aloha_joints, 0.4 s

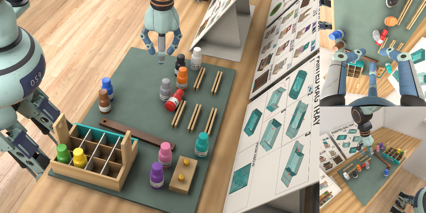R joints -2 21 100 -1 51 17, 481 13 206, 1 -1 -100, 97 -25 1, 38, tips 0 -27 146, 24 14 146, -23 13 147. Torso joints 270. Base. Camera 676 -772 821, -17 68 -72, 97 26 2
[-0.031, 0.360, 1.743, -0.017, 0.890, 0.290, 0.27, 0.000, -0.027, 0.146, 0.024, 0.014, 0.146, -0.023, 0.013, 0.147, 0.270, 0.000, 0.000, 0.000]

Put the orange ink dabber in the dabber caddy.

[-0.168, 0.503, 1.553, -0.033, 0.936, 0.440, 0.26, 0.000, -0.026, 0.146, 0.024, 0.014, 0.146, -0.023, 0.013, 0.147, 0.270, 0.000, 0.000, 0.000]
